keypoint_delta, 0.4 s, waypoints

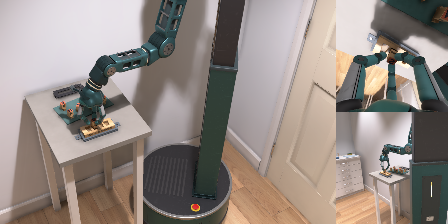R -247 1138 1287, 1 100 -3, 86 0 51, 21, tips 0 -23 153, 14 8 152, -15 9 153. Base. Camera 2005, 3 64 76, 100 -4 0

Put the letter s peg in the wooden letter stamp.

R499508501515500507489500492t500500500i490494495m510494495 B500500500
